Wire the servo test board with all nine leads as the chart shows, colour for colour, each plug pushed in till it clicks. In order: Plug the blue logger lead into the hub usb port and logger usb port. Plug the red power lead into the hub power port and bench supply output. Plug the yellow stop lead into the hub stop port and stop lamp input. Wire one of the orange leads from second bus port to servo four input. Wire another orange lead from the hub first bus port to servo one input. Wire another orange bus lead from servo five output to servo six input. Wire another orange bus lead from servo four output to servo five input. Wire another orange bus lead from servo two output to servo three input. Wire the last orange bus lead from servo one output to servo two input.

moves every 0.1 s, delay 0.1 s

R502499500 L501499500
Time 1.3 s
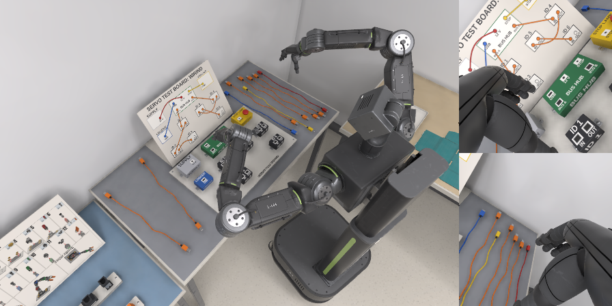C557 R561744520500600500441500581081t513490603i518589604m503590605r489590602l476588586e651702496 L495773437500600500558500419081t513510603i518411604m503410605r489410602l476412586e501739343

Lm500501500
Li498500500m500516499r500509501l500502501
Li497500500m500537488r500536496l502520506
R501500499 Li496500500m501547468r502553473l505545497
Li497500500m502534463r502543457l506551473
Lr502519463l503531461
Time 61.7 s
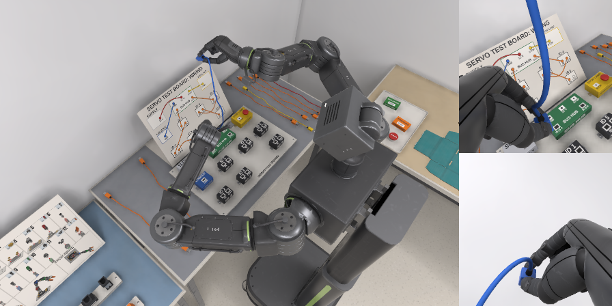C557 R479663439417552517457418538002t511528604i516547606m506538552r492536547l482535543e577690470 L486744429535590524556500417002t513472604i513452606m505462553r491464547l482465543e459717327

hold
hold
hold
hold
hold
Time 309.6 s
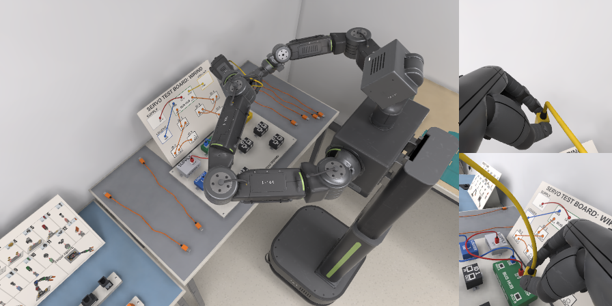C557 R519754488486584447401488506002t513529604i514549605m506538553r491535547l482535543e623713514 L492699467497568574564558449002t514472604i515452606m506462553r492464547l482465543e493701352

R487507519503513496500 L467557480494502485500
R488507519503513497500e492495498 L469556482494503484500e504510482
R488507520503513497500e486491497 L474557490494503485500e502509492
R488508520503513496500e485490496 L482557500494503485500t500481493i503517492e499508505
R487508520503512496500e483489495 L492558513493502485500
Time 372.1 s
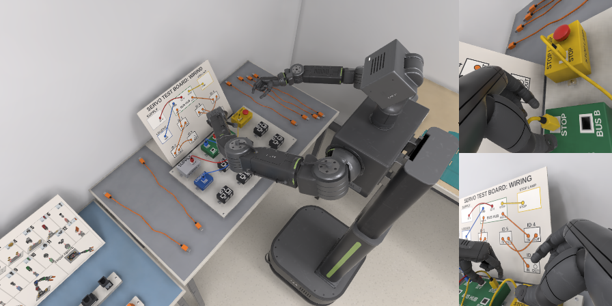C557 R530781513444547432419486557019t513517604i513562605m505537562r492534555l482533550e641748503 L489803485495600501485500401023t513485605i513436605m505463564r492466555l482468550e507732397

R528502492518482501500 L504450495501500499500e483468485
R528502492518482501500 L506439495501498497500
R528503492518482500500 L507432495501495495500
R528502493518482500500 L508427496501491491500
R528502493518482500500 L508425497501488488500e490461486
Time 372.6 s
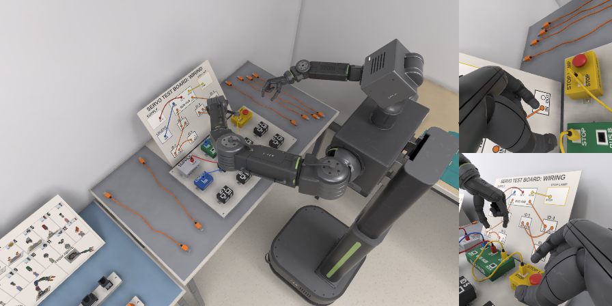C557 R542783510461564434408475530019t513517604i513562605m505537562r492534555l482533550e647746504 L491782484497600502488501401022t513485605i513436605m505464563r492466555l483468550e500719391

R528502492518481501500 L508425498501486485500e493463488
R528502491518481501500 L509428499501485484500e496465490
R528502491518482501500 L517437502502484483500
R528503492518482500500 L527449504502484483500
R528503492518482500500 L543466508502484483500
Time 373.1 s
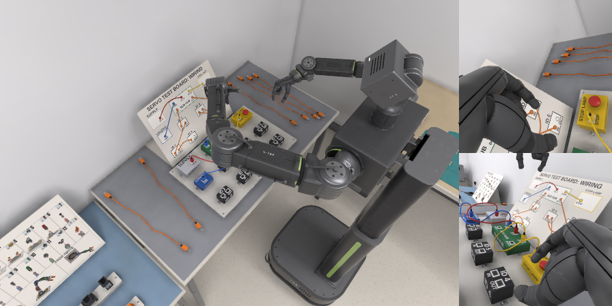C557 R553785507475580445405470499019t513517604i513562605m505537562r492534555l482533550e652743505 L496754485517598505509504400022t513485605i513436605m505464563r492466555l483468550e497704385

R528503492518482500500 L554481510502484484500
R528503491518482500500e512486503 L560495511501485485500
R527504491518482501500 L558502511502486486500
R524508492518482501500 L546506508501489488500
R520513492518482501500 L532506504501492491500
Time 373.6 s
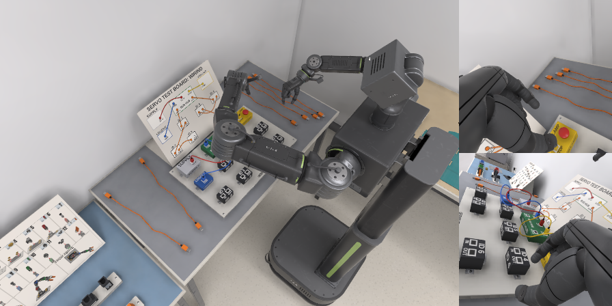C557 R565787505486592462409473468019t513517604i513562605m505537562r492534555l482533550e659738506 L517748489535593513530502405022t513485605i513436605m505464563r492466555l483468550e498696387

R516518493518482500500 L517504501
R513522494518482500500
R511525494518482500500 L503501499
R510527494518482500500
R509527494518482501500
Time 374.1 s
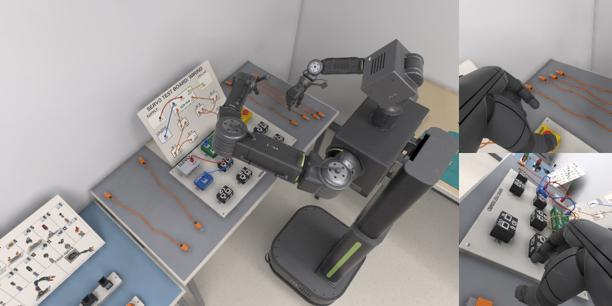C557 R571795503493598484421484441019t513517604i513562605m505537562r492534555l482533550e660737506 L523749490540591515535500406022t513485605i513436605m505464563r492466555l483468550e499696389

R509526495518483501500
R508521495515486501500
R506516496512489500500
R504510497507493500500
R502505498504496500500
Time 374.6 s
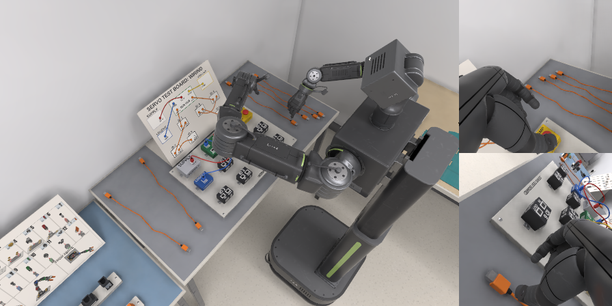C557 R574805503493600504435498424019t513517604i513562605m505537562r492534555l482533550e660739506 L523749490540591515535500406022t513485605i513436605m505464563r492466555l483468550e499696389

hold
hold
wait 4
L499500499e501498502
hold
hold
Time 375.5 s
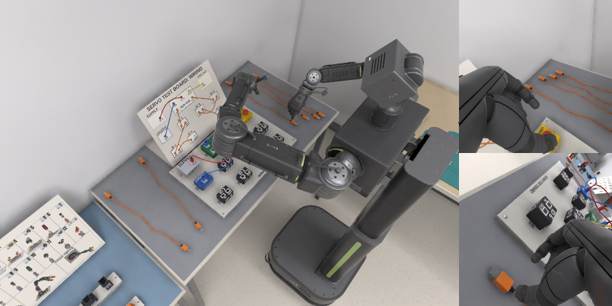C557 R575806503493600506436500423019t513517604i513562605m505537562r492534555l482533550e659739505 L523750490540590515535500406022t513485605i513436605m505464563r492466555l483468550e499696389

hold
hold
R500504499500501500500t500503500i500497500
R500510499500503500500t501510498i501490498m500500499r500500499l501500499
R501519499500505500500t500504499i500496499m499500500r500499500l501500500
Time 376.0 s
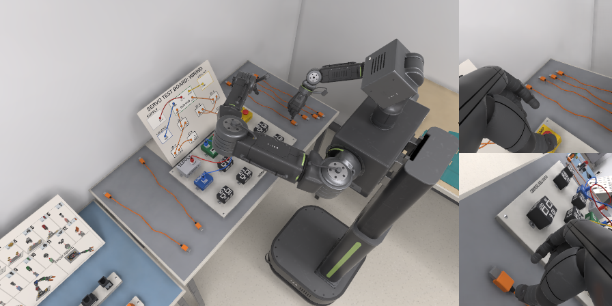C557 R575806503493600506436500423017t513519604i513560605m505537562r492534555l482533550e659739505 L523750491540591515535500406022t513485605i513436605m505464563r492466555l483468550e499695389

R501525498500506500500t500498500i500502500r500500501
R501528498501505500500t499495501i499505501m500500501r500500501
R500526498501504500500
R500520499
R500513499
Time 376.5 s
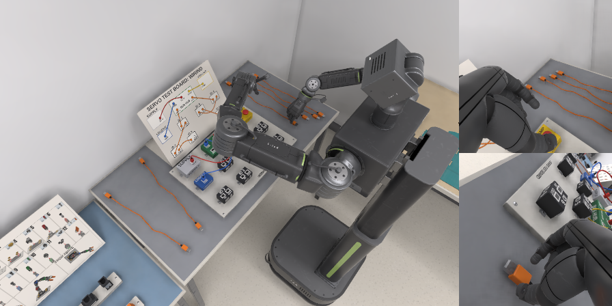C557 R575816502494600506431500428017t513519604i513560605m505537563r492534555l482533550e658743503 L523750491540591515535500406022t513485605i513436605m505464563r492466555l483468550e499695389

R501507499
hold
hold
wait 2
Rt500505500i500495500
hold
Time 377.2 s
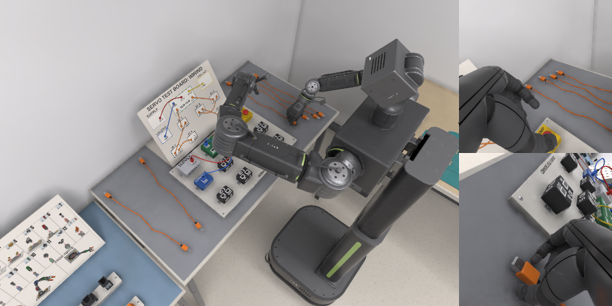C557 R575819503494600506430500428017t513519604i513560605m505537563r492534555l482533550e658745503 L523750491540591515535500406022t513485605i513436605m505464563r492466555l483468550e499695389

Rt500505500i500495500
Rt500504500i500495500
Rt500504500i500495500
Rt500504500i501495500
Rt500501500i500498500
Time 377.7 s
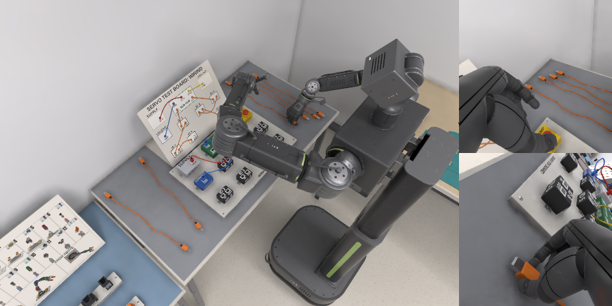C557 R575819503494600506430500428007t513525605i513553606m505537563r492534555l482533550e658745503 L523750491540591515535500406022t513485605i513436605m505464563r492466555l483468550e499695389

Rt500508497i501492497m500500499r500500499l500500499
Rt501515495i502485494m500500497r500500497l500500498
Rt502519493i503481492
Ri503482493m500500497r500500498l500500498
Rt502519493m500500497r500500498l501500498
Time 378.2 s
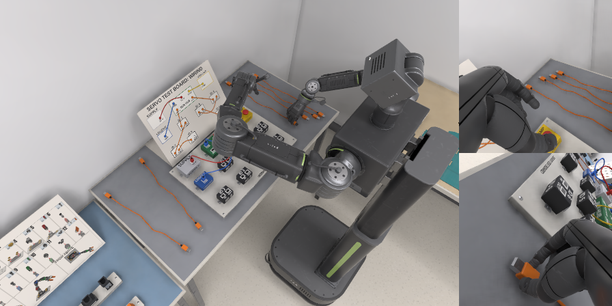C557 R575819503494600506430500428005t512527604i513551605m505537560r492534553l482533548e658745503 L523750491540591515535500406022t513485605i513436605m505464563r492466555l483468550e499695389

Rr500500498
Rm500500497r500500498l500500498
hold
Rm500500497r500500498l500500498
R500498499
R499491499
R499481500m500501498r500501498l500501499
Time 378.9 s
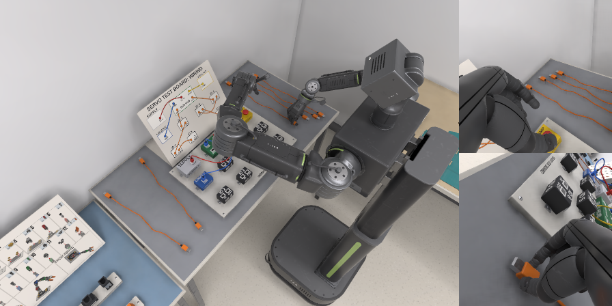C557 R575819503494600506430500428004t512527604i513551605m506537554r492534549l482533544e658745503 L523750491540591515535500406022t513485605i513436605m505464563r492466555l483468550e499695389

R499465500499500501500e506482509
R498450501
R497437501498500502500
R497431501497499503500
R496428501496499505500
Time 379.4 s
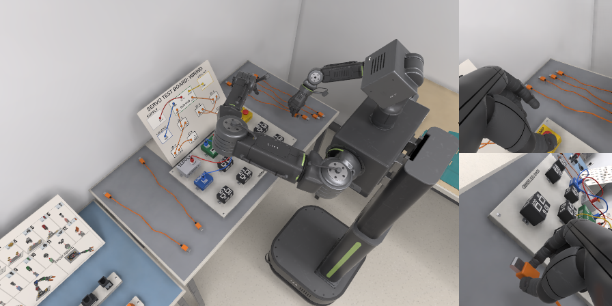C557 R574802503492600505430498428005t512527604i513551605m506538553r492535548l482534543e661738506 L523750491540590515535500406022t513485605i513436605m505464563r492466555l483468550e499695389

R495427502495498507500t503518494r499501499l500501499
R494427502494498508500
R493427503493498509500
R492427502493498510500
R492427503493498510500
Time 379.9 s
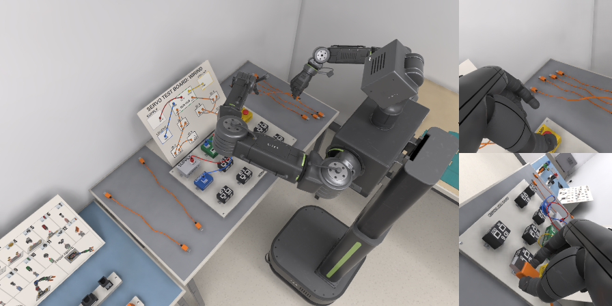C557 R571773504482598498433486427005t513527604i513551605m506538553r491535547l482535543e665728508 L523750491540590515535500406022t513485605i513436605m505464563r492466555l483468550e499695389

R492427502493498510500e497485505
R493429502493498510500
R494433501493498509500 L502500500
R496439501494498508500 L505502503
R498447500495498507500 L512507511
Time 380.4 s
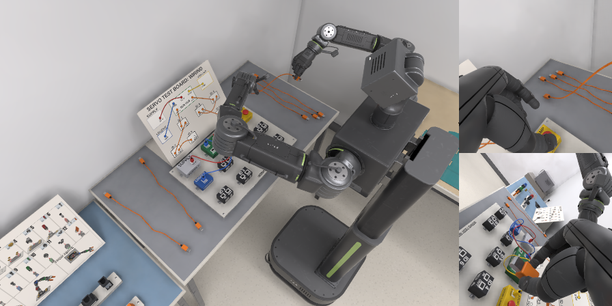C557 R568745505469595489437471428005t513527604i513551605m506538553r491535547l482535543e665722510 L523750491540591515535500406022t513485605i513436605m505464563r492466555l483468550e499695389

R500454499495499506500 L520513521
R501460498496499506500 L530520532
R502462498496499506500 L536525540501499501500
R502462498496499505500 L535524539501499501500e528513545
R503460498496499505500e495492503 L530520532e526512537
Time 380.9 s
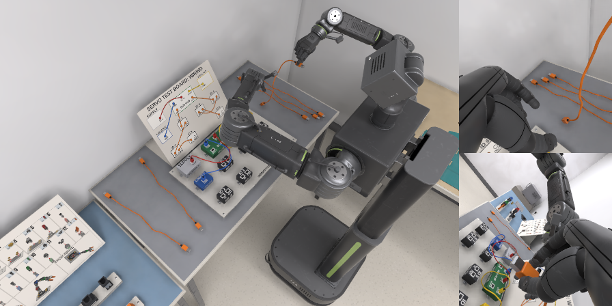C557 R568727505462591483441462428005t513527604i513551605m506538553r491535547l482535543e663720511 L533757502540591515535500406022t513485605i513436605m505464563r492466555l483468550e504698400

R503455497496499506500 L519512520
R503448496496499507500 L511506510
R503440495495499508500
R503434496494498509500
R503430497493498510500e482489506
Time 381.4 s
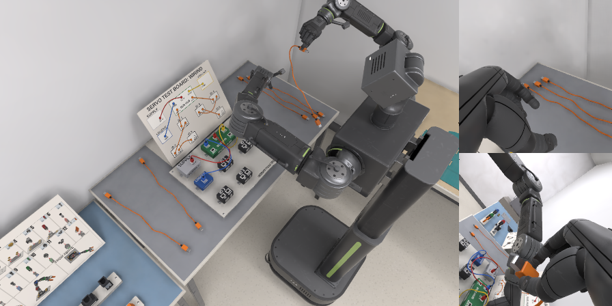C557 R569707505454586477446453430005t514527604i513551605m506538553r491535547l482535543e661716512 L539761509539591515536500407022t513485605i513436605m505464563r492466555l483468550e511702410

R504429497493498510500e477485507
R504430496493498510500e478484506
R504434496494498509500t500518493r500501500e475483506
R503446496495499508500e481486504
R502460496496499506500
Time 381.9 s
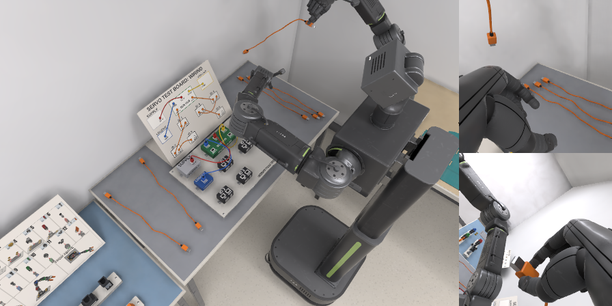C557 R570679504444577468455440434005t513527604i513551605m506538553r491536547l482535543e653710515 L540761509539591515536500407022t513485605i513436605m505464563r492466555l483468550e511702410

R501476497
hold
hold
hold
hold
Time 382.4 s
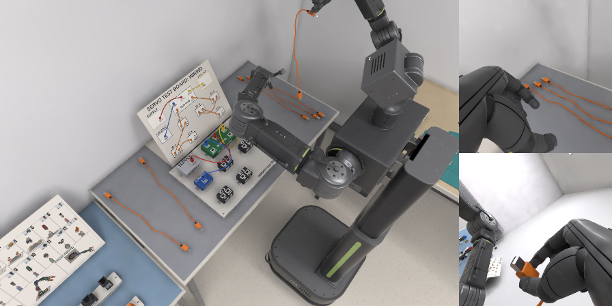C557 R570671504442574466458437435005t513527604i513551605m506538553r491536547l482535543e649707516 L539761509539591515536500407022t513485605i513436605m505464563r492466555l483468550e511702410

hold
hold
hold
hold
hold
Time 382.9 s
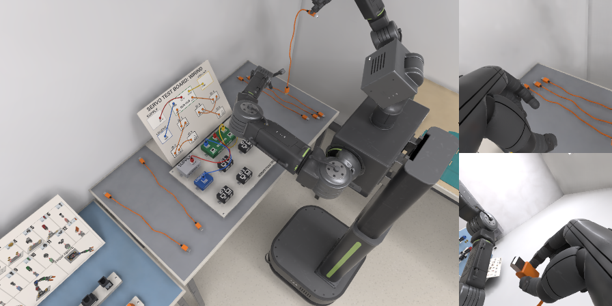C557 R570671504442574466458437435005t513527604i513551605m506538553r491536547l482535543e649707516 L539761509539591515536500407022t513485605i513436605m505464563r492466555l483468550e511702410

hold
hold
hold
hold
hold
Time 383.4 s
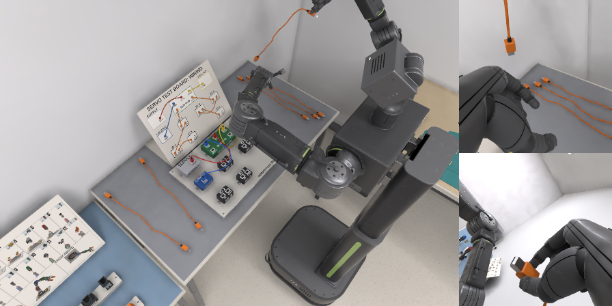C557 R570671504442574466458437435005t513527604i513551605m506538553r491536547l482535543e649707516 L539761509539591515536500407022t513485605i513436605m505464563r492466555l483468550e511702410

hold
hold
hold
hold
hold
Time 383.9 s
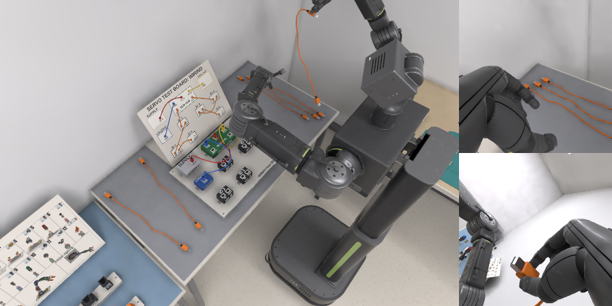C557 R570671504442574466458437435005t513527604i513551605m506538553r491536547l482535543e649707516 L539761509539591515536500407022t513485605i513436605m505464563r492466555l483468550e511702410

hold
hold
hold
hold
hold
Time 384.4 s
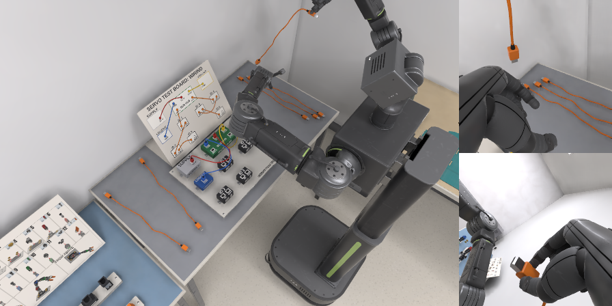C557 R570671504442574466458437435005t513527604i513551605m506538553r491536547l482535543e649707516 L539761509539591515536500407022t513485605i513436605m505464563r492466555l483468550e511702410

hold
hold
hold
hold
hold
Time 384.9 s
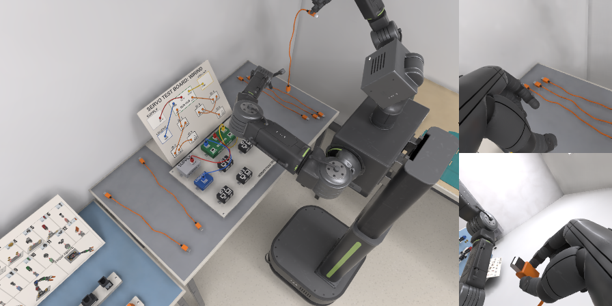C557 R570671504442574466458437435005t513527604i513551605m506538553r491536547l482535543e649707516 L539761509539591515536500407022t513485605i513436605m505464563r492466555l483468550e511702410

hold
hold
hold
Rt502517493i503481492
hold
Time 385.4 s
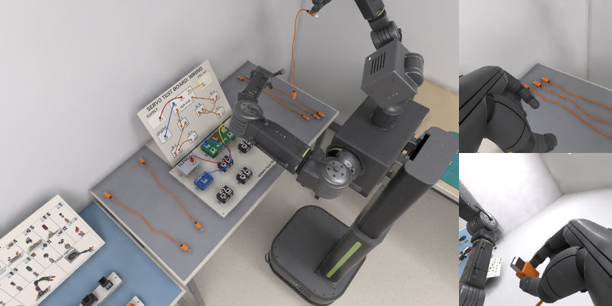C557 R570671504442574466458437435005t513527604i513551605m506538553r491536547l482535543e649707516 L539761509539591515536500407022t513485605i513436605m505464563r492466555l483468550e511702410

hold
hold
hold
hold
hold
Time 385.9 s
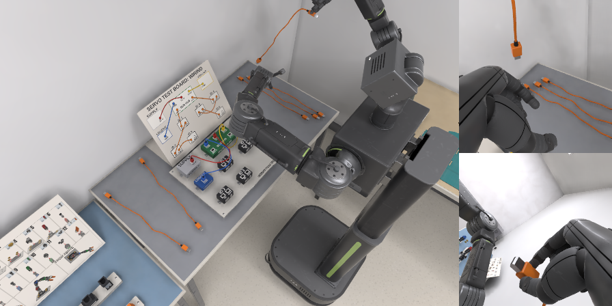C557 R570671504442574466458437435005t513527604i513551605m506538553r491536547l482535543e649707516 L539761509539591515536500407022t513485605i513436605m505464563r492466555l483468550e511702410

hold
hold
hold
hold
hold
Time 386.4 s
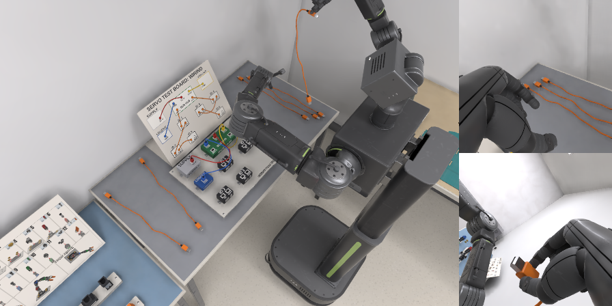C557 R570671504442574466458437435005t513527604i513551605m506538553r491536547l482535543e649707516 L539761509539591515536500407022t513485605i513436605m505464563r492466555l483468550e511702410

hold
hold
hold
hold
hold
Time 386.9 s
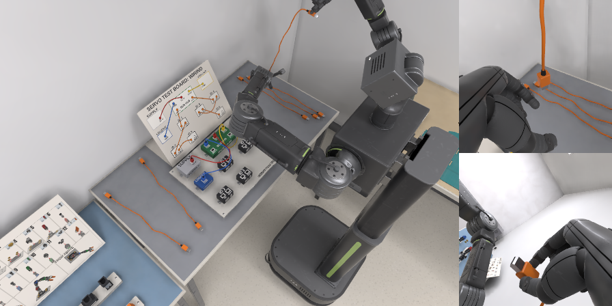C557 R570671504442574466458437435005t513527604i513551605m506538553r491536547l482535543e649707516 L539761509539591515536500407022t513485605i513436605m505464563r492466555l483468550e511702410

hold
hold
hold
hold
hold
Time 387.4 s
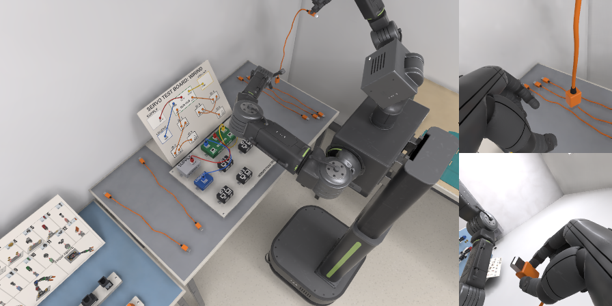C557 R570671504442574466458437435005t513527604i513551605m506538553r491536547l482535543e649707516 L539761509539591515536500407022t513485605i513436605m505464563r492466555l483468550e511702410

Rt503517494
hold
hold
hold
hold
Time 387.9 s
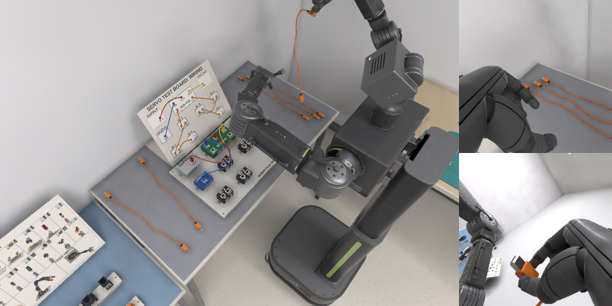C557 R570671504442574466458437435005t514527604i513551605m506538553r491536547l482535543e649707516 L539761509539591515536500407022t513485605i513436605m505464563r492466555l483468550e511702410

hold
hold
hold
hold
hold
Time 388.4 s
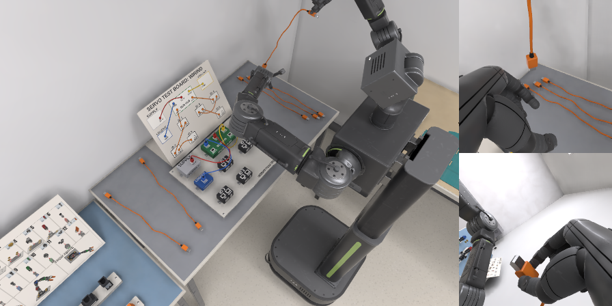C557 R570671504442574466458437435005t514527604i513551605m506538553r491536547l482535543e649707516 L539761509539591515536500407022t513485605i513436605m505464563r492466555l483468550e511702410

Rt500518494
hold
hold
hold
hold
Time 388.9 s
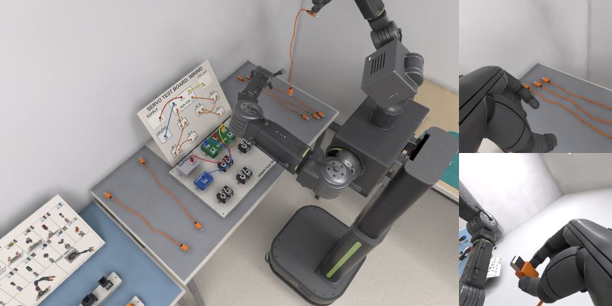C557 R570671504442574466458437435005t514527604i513551605m506538553r491536547l482535543e649707516 L539761509539591515536500407022t513485605i513436605m505464563r492466555l483468550e511702410

hold
hold
hold
hold
hold
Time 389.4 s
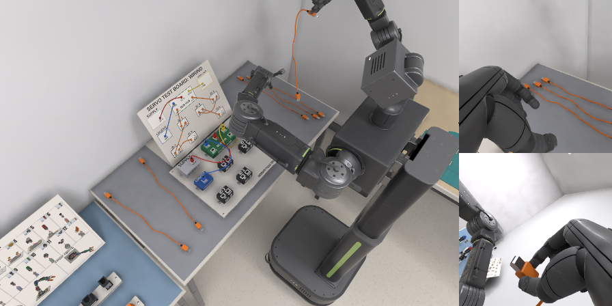C557 R570671504442574466458437435005t514527604i513551605m506538553r491536547l482535543e649707516 L539761509539591515536500407022t513485605i513436605m505464563r492466555l483468550e511702410

hold
hold
hold
hold
hold
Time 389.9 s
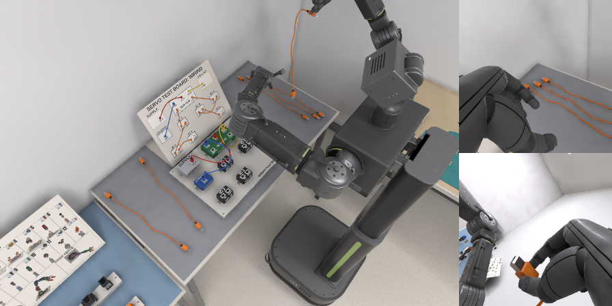C557 R570671504442574466458437435005t514527604i513551605m506538553r491536547l482535543e649707516 L539761509539591515536500407022t513485605i513436605m505464563r492466555l483468550e511702410

hold
hold
hold
hold
hold
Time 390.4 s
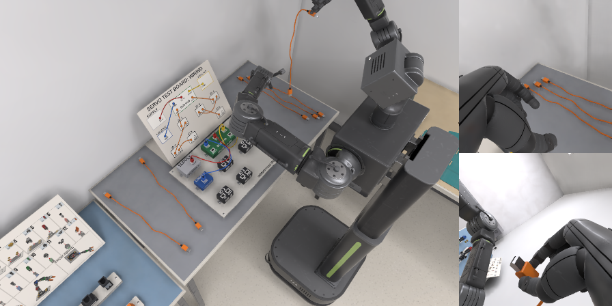C557 R570671504442574466458437435005t514527604i513551605m506538553r491536547l482535543e649707516 L539761509539591515536500407022t513485605i513436605m505464563r492466555l483468550e511702410

hold
hold
hold
hold
hold
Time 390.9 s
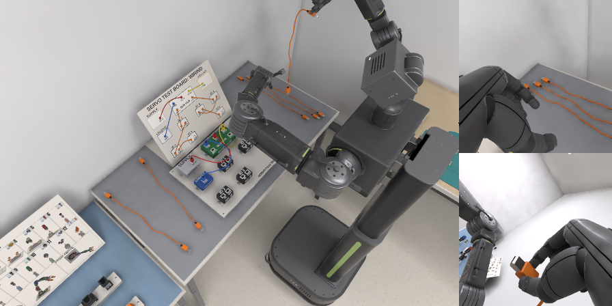C557 R570671504442574466458437435005t513527604i513551605m506538553r491536547l482535543e649707516 L539761509539591515536500407022t513485605i513436605m505464563r492466555l483468550e511702410

hold
hold
hold
hold
hold
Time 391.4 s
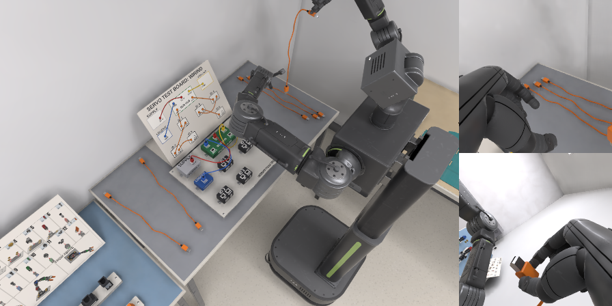C557 R570671504442574466458437435005t513527604i513551605m506538553r491536547l482535543e649707516 L539761509539591515536500407022t513485605i513436605m505464563r492466555l483468550e511702410

hold
hold
hold
hold
hold
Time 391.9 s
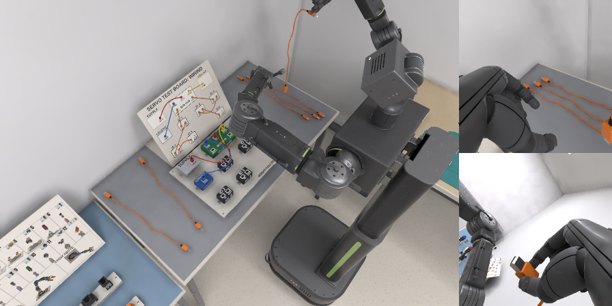C557 R570671504442574466458437435005t513527604i513551605m506538553r491536547l482535543e649707516 L539761509539591515536500407022t513485605i513436605m505464563r492466555l483468550e511702410

hold
hold
hold
hold
hold
